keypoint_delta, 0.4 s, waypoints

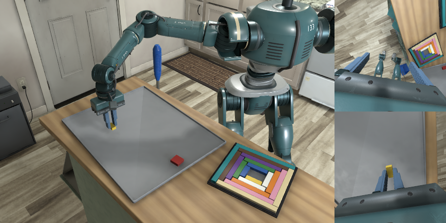R -210 679 853, 2 100 -1, -79 1 -61, 16. L 597 421 672, 0 100 0, -99 0 -15, 110. Base. Camera 1602, 0 59 81, 100 0 0

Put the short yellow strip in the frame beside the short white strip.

R632500447512498479512501504 L500500500 B500500500
